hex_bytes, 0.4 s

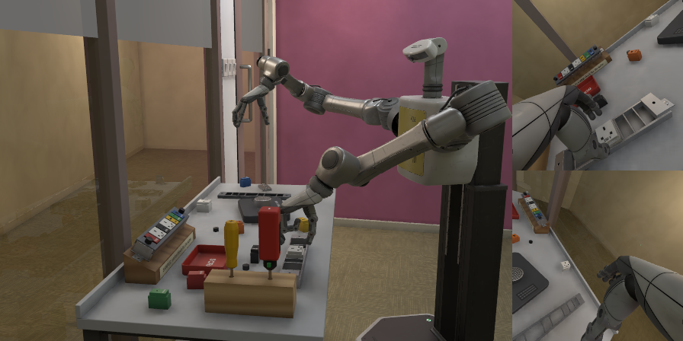R -17 231 1969, 0 100 0, -96 0 -29, 104, tips 9 -10 133, 25 112 135, 7 113 135, -11 113 131. L 96 456 1273, 0 100 1, 99 0 -16, 53, tips 13 -16 134, 26 -85 135, 7 -86 135, -11 -44 71. Base. Camera 1325, 0 21 98, 100 2 0

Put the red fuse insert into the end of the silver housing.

7FC7FE8008008008000008008008008008008008008008008008008008017F77B77F27F37FF7B6800800800800800800800800800800800800800800800
